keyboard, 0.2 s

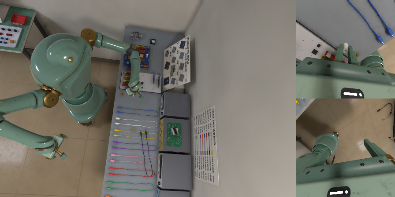R -359 1096 44, 0 100 0, -40 0 -92, 110. L 66 1292 456, 1 100 0, -91 1 -42, 15. Base. Camera 1371, 13 94 31, 99 -14 0

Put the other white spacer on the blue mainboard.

L> d3 r7 w46 e1 x5
